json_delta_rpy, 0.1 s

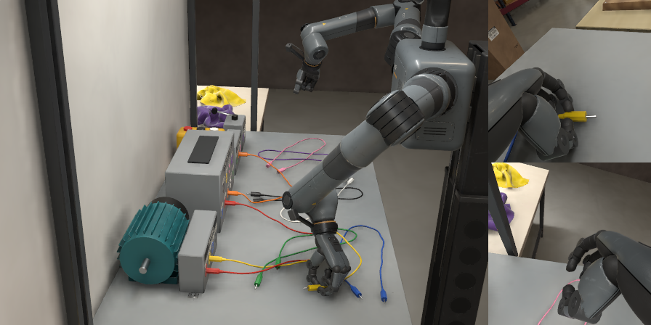R 410 -472 203, 37 6 -93, -29 -94 -17, 10, tips 17 28 108, 26 64 109, 6 44 75, -13 40 67. L 328 447 -3, 31 22 -92, 73 -67 9, 0, tips 16 -34 105, 25 -55 107, 6 -44 68, -13 -40 60. Base. Camera 388 1640 847, 9 -91 -40, -99 -11 1

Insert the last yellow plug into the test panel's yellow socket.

{"left": {"position": {"x": 0.0, "y": 0.0, "z": 9.1}, "thumb": {"thumb_x": -0.1, "thumb_y": -0.1, "thumb_z": -1.0}, "index": {"index_x": -0.1, "index_y": 1.7, "index_z": -0.7}, "middle": {"middle_x": 0.0, "middle_y": 0.0, "middle_z": -1.7}, "ring": {"ring_x": 0.0, "ring_y": -1.0, "ring_z": -1.7}}}
